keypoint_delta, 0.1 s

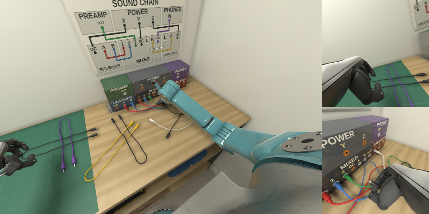R -3 474 496, -53 82 20, 70 30 65, 0, tips 19 40 104, 18 59 107, 6 45 62. L -436 393 175, 4 88 47, 74 29 -61, 12, tips 17 -28 107, 17 -66 108, 6 -44 74. Base. Head -31 45. Camera 512, 0 71 71, 100 0 0

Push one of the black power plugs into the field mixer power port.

R483507522507500522512500515t503524483i506476483m500500500 L500500500497498503504501498t499500500i500500500m500500500 B500500500 E501500
